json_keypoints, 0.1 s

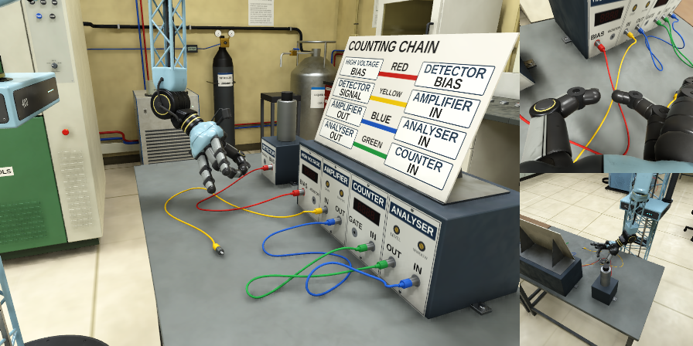R 636 -11 89, 60 -52 -61, -57 -81 14, 17, tips 0 -22 158, 30 125 157, 0 19 160, -30 124 157. Camera 442 -917 418, 24 91 -33, 97 -26 0
{"arm": {"points": [564.0, 51.4, 162.0, 646.1, 4.1, 86.1, 625.2, -26.0, 91.2], "thumb": [0.0, -21.6, 157.8], "index": [30.3, 124.6, 157.1], "middle": [0.0, 18.7, 160.5], "ring": [-30.3, 124.2, 157.3]}}

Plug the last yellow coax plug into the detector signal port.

{"arm": {"points": [560.4, 34.7, 159.9, 631.3, -27.8, 83.6, 605.1, -53.2, 89.1], "thumb": [0.0, -21.1, 157.8], "index": [30.3, 124.6, 157.3], "middle": [0.0, 18.6, 160.4], "ring": [-30.3, 124.0, 157.6]}}
